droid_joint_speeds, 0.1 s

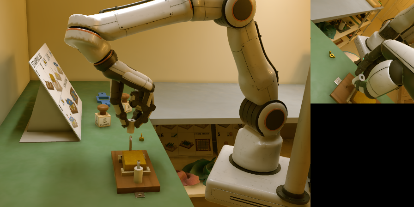R joints -40 21 86 -65 147 113, 414 244 126, -2 -4 -100, -68 -73 4, 10, tips 21 49 176, 33 79 178, 8 81 178, -14 61 79, -31 59 72. Torso joints 416. Base. Camera 39 1063 467, 33 -89 -30, -93 -37 7

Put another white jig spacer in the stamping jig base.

[0.03, 0.14, -0.09, -0.19, 0.29, -0.31, 1.00, 0.000, 0.000, 0.000, 0.000, 0.000, 0.000, 0.000, 0.000, 0.000, 0.000, 0.000, 0.000, 0.000, 0.000, 0.000, 0.000, 0.000, 0.000, 0.00]
